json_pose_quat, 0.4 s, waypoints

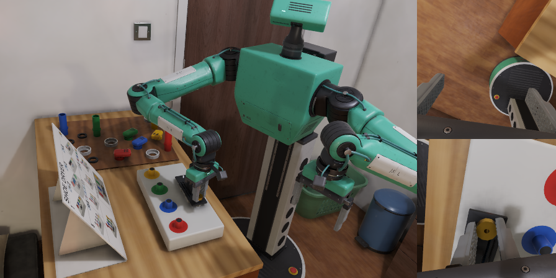R 477 21 100, -1 -2 -100, 100 6 -1, 25. L 453 398 280, 0 0 -100, 0 -100 0, 110. Base. Camera 1152 627 833, -65 -58 -49, -70 70 11
{"right": {"position": [0.477, 0.021, 0.100], "rotation": [0.004, 0.686, 0.728, -0.008], "gripper": 0.025}, "left": {"position": [0.453, 0.398, 0.280], "rotation": [0.002, -1.000, 0.000, 0.002], "gripper": 0.110}, "base": [0.000, 0.000, 0.000]}

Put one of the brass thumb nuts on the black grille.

{"right": {"position": [0.476, 0.020, 0.099], "gripper": 0.001}}
